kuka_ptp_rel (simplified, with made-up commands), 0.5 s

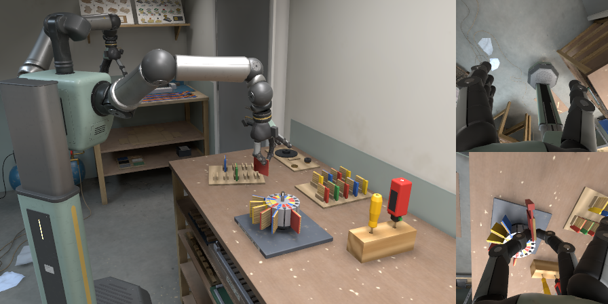R joints 49 133 -68 86 -72 31 78, 128 -771 217, 16 -4 -99, 91 -38 17, 3, tips 0 -9 146, 23 104 128, 0 12 147, -23 104 128. L joints 141 12 -144 64 -84 60 -149, 606 239 375, 0 0 -100, 0 -100 0, 126, tips 0 76 145, 23 -74 147, 0 -74 147, -23 -74 147. Torso joints 732. Base. Camera -987 -1121 678, 86 38 -35, 40 -92 -1

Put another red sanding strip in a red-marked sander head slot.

R: PTP_REL {A1 -3.47, A2 -3.17, A3 -8.80, A4 -23.02, A5 0.71, A6 5.47, A7 14.68}
R: GRIP(0.0)
L: PTP_REL {A1 0.00, A2 -0.22, A3 -0.21, A4 -0.25, A5 -0.08, A6 0.26, A7 -0.22}
SET_torso({t1 -0.8})
